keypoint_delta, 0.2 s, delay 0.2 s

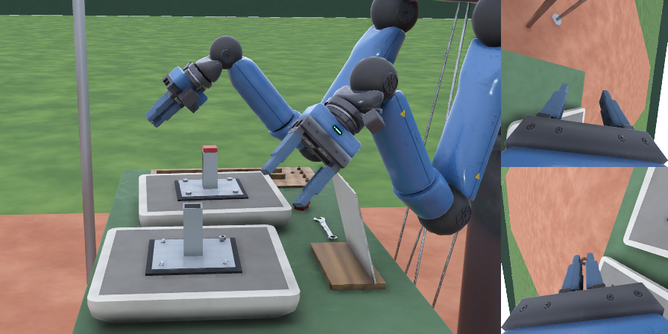R -219 284 1554, -74 67 -5, 58 67 46, 12. L 57 276 982, -63 64 -45, -71 -71 -2, 60. Base. Camera 587, 0 25 97, 100 -1 0

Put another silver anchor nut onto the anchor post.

R492478386533535498512507502 L500500500500500500500500500 B500500500
